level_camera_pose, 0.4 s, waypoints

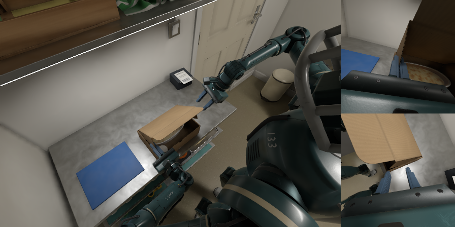R 136 583 475, -49 87 -9, -46 -17 87, 41. L -95 672 305, -65 2 76, 76 -3 65, 1. Base. Camera 788, -2 81 59, 100 2 0
R534646369451587491454483587041 L476668326435502576576497565001 B500500500

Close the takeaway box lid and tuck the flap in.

R525623365474597502444484581058 L476668326435503576576497565003
